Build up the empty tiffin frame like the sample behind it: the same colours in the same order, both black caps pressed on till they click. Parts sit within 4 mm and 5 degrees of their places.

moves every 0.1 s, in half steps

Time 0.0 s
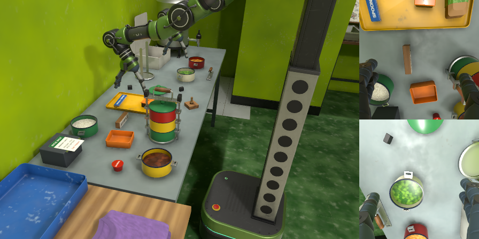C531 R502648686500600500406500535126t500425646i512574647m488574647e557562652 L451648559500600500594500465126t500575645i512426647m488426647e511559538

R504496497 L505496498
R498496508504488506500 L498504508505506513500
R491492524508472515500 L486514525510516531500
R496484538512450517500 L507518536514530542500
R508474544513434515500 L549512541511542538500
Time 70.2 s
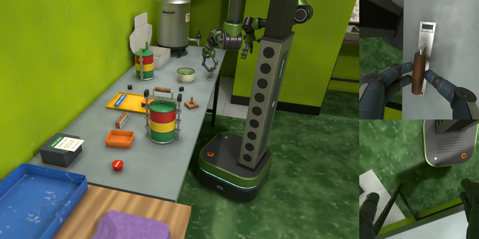C531 R633667756500600500444500417126t500425646i512574647m488574647e689582694 L563682715520598495405521523017t500517646i512483647m488482647e576607630

Lt500484493i500512495m500510496
Lt500474487i500520492m500517492
L500482500t500473485i500522490m500520491
L498454499m500521491
L486418496t500475487
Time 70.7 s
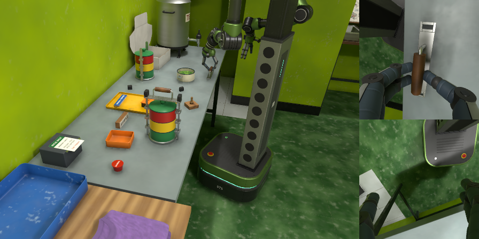C531 R633667756500600500444500417126t500425646i512574647m488574647e689582694 L563679715520598496405521523013t500513644i512483646m488483646e576607629

L465388490i500523490
L436376486500498500500
L409378482
L387392478500496500500
L371404473
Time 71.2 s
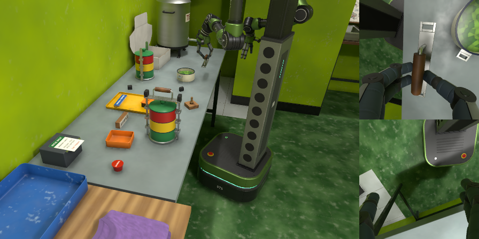C531 R633667756500600500444500417126t500425646i512574647m488574647e689582694 L553659713520598496405521523013t500513644i512483646m488483646e578607629

L361416471497496501500
L357424471
L352430471499496502500
L351434470499496502500
L350436467499496502500
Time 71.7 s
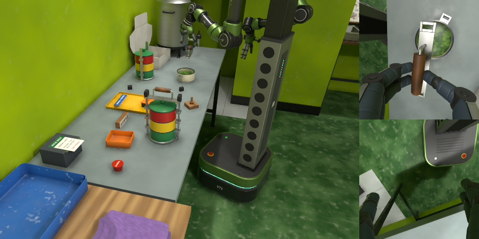C531 R633667756500600500444500417126t500425646i512574647m488574647e689582694 L522641708521598497404521520013t500513644i512483646m488483646e575608639

L350436467499496502500
L352436468499496502500
L352436468499496502500
L351436470499496502500
L351436470
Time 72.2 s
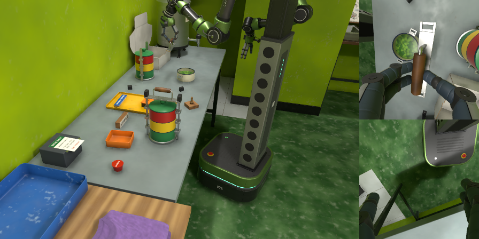C531 R633667756500600500444500417126t500425646i512574647m488574647e689582694 L491629702521598497404521517013t500513644i512483646m488483646e559606652

L349440469500496500500
L350448467500496500500t500476488
L364466470499496502500
L388490474499496502500
L424504482
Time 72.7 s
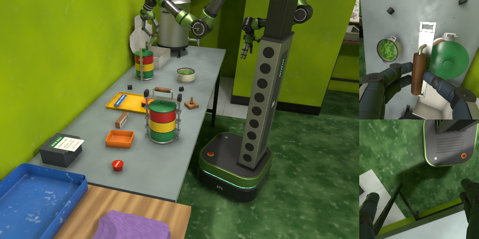C531 R632667756500600500444500417126t500425646i512574647m488574647e689582694 L462620696521598497403522515013t500514644i512483646m488483646e537598659

hold
L487504494
L499500497
hold
hold
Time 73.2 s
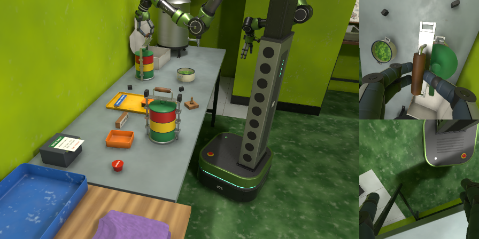C531 R633667756500600500444500417126t500425646i512574647m488574647e689582694 L457621695521598497403521514013t500514644i512483646m488483646e534596660

L486504516500500500500
L471510528499500497500
L463514536498500495500
L465516532
L476516524t500477488m500522490
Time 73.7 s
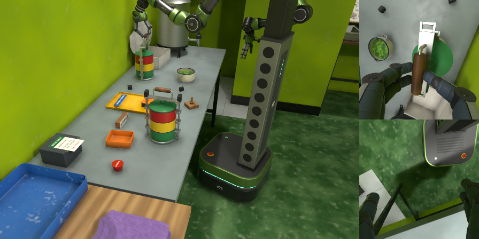C531 R632667756500600500444500417126t500425646i512574647m488574647e689582694 L452624700523597496404524514013t500514644i512483646m488483646e529593663

L484514515
L495516506
L499518502
L502524501
L503528499
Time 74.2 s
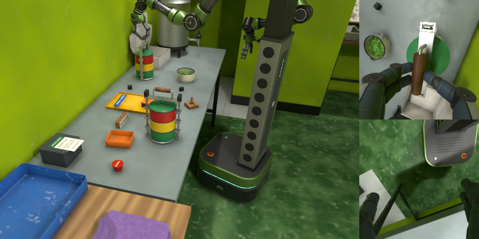C531 R633666756500600500444500417126t500425646i512574647m488574647e689582694 L450628702523597496404524514013t500514644i512484646m488483646e528592664

L500530500
L501528498
L503520499
hold
L503504499
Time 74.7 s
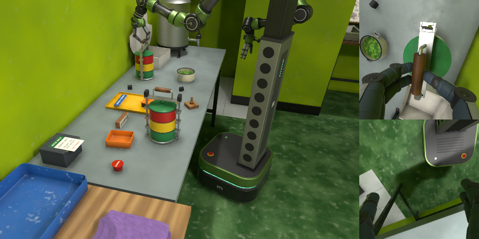C531 R632667756500600500444500417126t500425646i512574647m488574647e689582694 L450633702523597496404524514013t500514644i512484646m488483646e529593663

hold
hold
Lt500482492i500518492m500517493
Lt500494498i500506498m500506498
Lt500501500i500499500m500499500
Lt500502500i500498500m500498500
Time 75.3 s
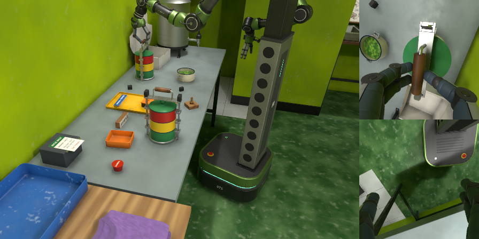C531 R632667756500600500444500417126t500425646i512574647m488574647e689582694 L450633702523597496404524514016t500515645i512482647m488482646e529593663

Lt500503500i500497500m500497500
Lt500504500i500496500m500496500
Lt500513500i500490500m500489500
Lm500492500
Lm500494500
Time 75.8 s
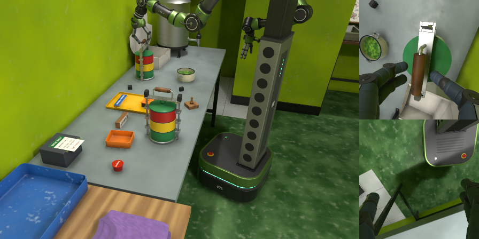C531 R632667756500600500444500417126t500425646i512574647m488574647e689582694 L450633702523597496404524514038t500528645i512473647m488473646e529593663

Lt500504501
L501492498
L500468500
L506438496500498500500
L530420479498488504500
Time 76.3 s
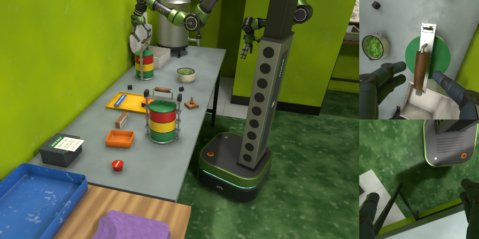C531 R632667756500600500444500417126t500425646i512574647m488574647e689582694 L450628702523597496404524513042t500530646i512471647m488471646e528592664

L559420455495476506500
L589458431493464510500
L608500416492456512500
L618540407492452512500
L619562406492452512500
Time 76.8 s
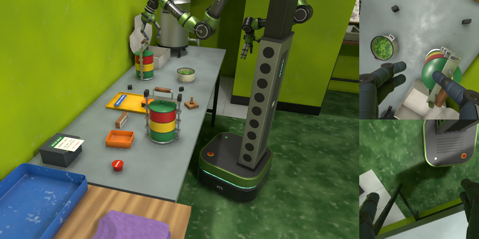C531 R633667756500600500444500417126t500425646i512574647m488574647e689582694 L468624687516599498402516486042t500530646i512471647m488471646e543601656

L616574408494452513500
L615578410495452511500
L615578410495452511500
L615580410495452511500
L611584413497454512500
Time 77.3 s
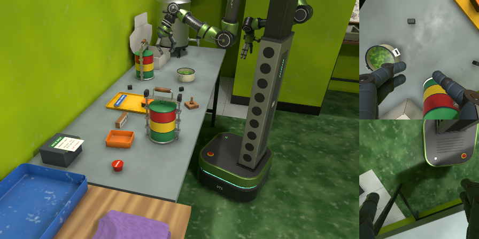C531 R633667756500600500444500417126t500425646i512574647m488574647e689582694 L491640669509600499411507454042t500530646i512471647m488471646e572608641

L609588414497456512500
L602596419499458511500
L595606425499460511500
L583620435500466509500
L569628446499472506500
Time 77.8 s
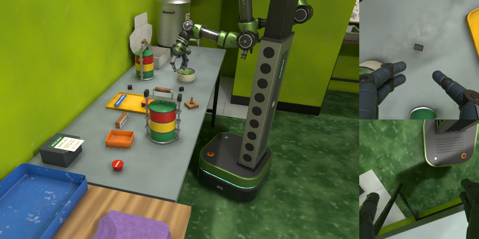C531 R633666756500600500444500417126t500425646i512574647m488574647e689582694 L510661654501600500427501431042t500530646i512471647m488471646e597605629

L548620463500480504500
L527602480
L513566491
L504534495500498500500
hold
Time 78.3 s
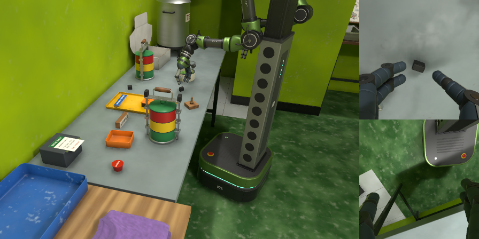C531 R633666756500600500444500417126t500425646i512574647m488574647e689582694 L514677650500600500432500426042t500530646i512471647m488471646e602603627

hold
hold
L491514509500496500500
L484530515500494500500
L483544517
L488550512498496499500
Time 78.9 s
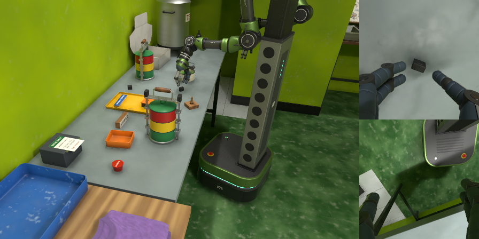C531 R633666756500600500444500417126t500425646i512574647m488574647e689582694 L513681651500600500434500425042t500530646i512471647m488471646e599604628

L493548506
L496540503
L500526500
L500514500
hold
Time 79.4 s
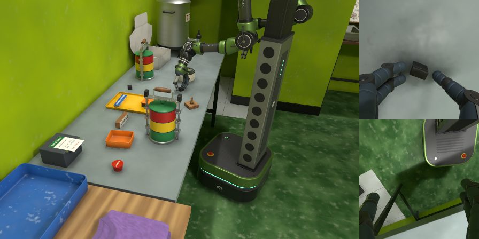C531 R633666756500600500444500417126t500425646i512574647m488574647e689582694 L512688652500600499435500424042t500530646i512471647m488471646e596605629

hold
hold
Lt500495500i500504500m500504500
Lt500488500i500511500m500511500
Lt500492498i500506499m500505499
Lt500497500i500502500m500501500
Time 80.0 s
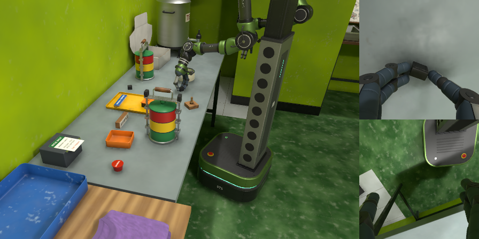C531 R633666756500600500444500417126t500425646i512574647m488574647e689582694 L512689652500600500435500424029t500523646i512477647m488477646e596605629

Lt500497500i500504500m500504500
Lm500503501
Lm500504500
Lt500495498i500504499m500503499
Lt500487495i500510497m500508497
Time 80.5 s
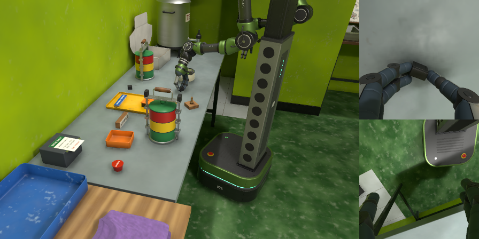C531 R633666756500600500444500417126t500425646i512574647m488574647e689582694 L512689652500600500435500424022t500520645i512480647m488481646e596605629

Lt500483493i500514495m500511496
L500494500t500487495i500513495m500508497
L499470502t500490496m500504499
L496440503t500493498i500513496m500500501
L485406508500506500500t500495498i500512496m500498501
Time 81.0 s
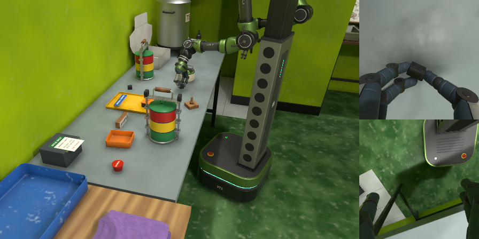C531 R633666756500600500444500417126t500425646i512574647m488574647e689582694 L512685652500600500435500424014t500515644i512478647m488491643e597605629

L468382516500510500500t500496499m500497501
L447372528500518500500t500497499i500511497m500497501
L427372539500524500500i500510497m500497501
L412382547500530500500i500511497
L400390553500534500500t500496499
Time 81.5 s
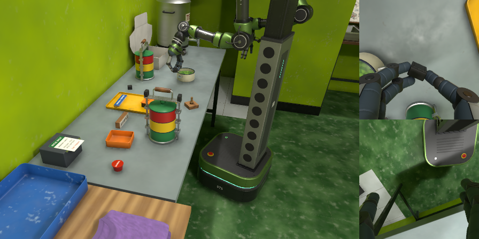C531 R633666756500600500444500417126t500425646i512574647m488574647e689582694 L499659659500600500424500435017t500517644i512479647m488487645e591606632

L392398556500538500500
L386404559500540500500t500494499i500511497
L385408561500540500500
L385412561500540500500
L383412562500540500500t500495498i500509497
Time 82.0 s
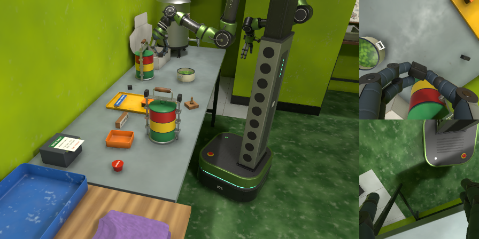C531 R633667756500600500444500417126t500425646i512574647m488574647e689582694 L476640671500600500409500458017t500517645i512479647m488486645e569608642

L383414562500540500500t500496499i500508498m500499501
L383420562500540500500t500497499i500507498m500498501
L386432559499540502500t500498500
L404460550501534503500m500498500
L427486539501526503500t500498499i500506498
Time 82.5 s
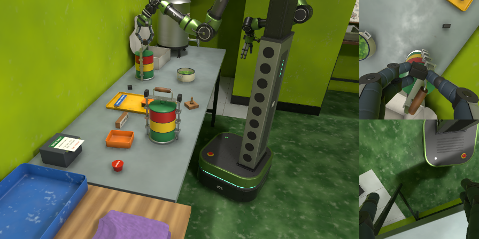C531 R632667756500600500444500417126t500425646i512574647m488574647e689582694 L455627683500600499402500481019t500518646i512480647m488485645e546602653

L459500523t500498499m500498500
L482502511502508501500i500505499
Lt500496499i500506498m500500501
Lt500494498i500508498m500502500
Lt500493497m500503499
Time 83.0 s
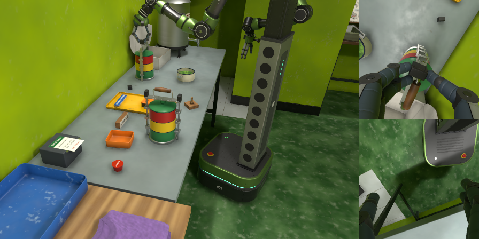C531 R633667756500600500444500417126t500425646i512574647m488574647e689582694 L450627686500600500401500488020t500518645i512480647m488484646e541601655

Lt500494498
Lt500495499m500501500
Lt500496499
hold
Lt500496499i500507498m500499500
Lt500497499
Lt500498499i500506498m500498500
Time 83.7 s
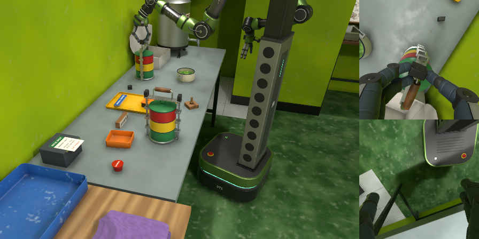C531 R632667756500600500444500417126t500425646i512574647m488574647e689582694 L450627686500600500401500488019t500518645i512479647m488485645e542601655

L503498499
Li500507498
Lt500495499i500508498m500501500
L499506497500498500500t500492498i500510497m500503499
L492520494498496499500
L488528492499496497500t500493498i500509497
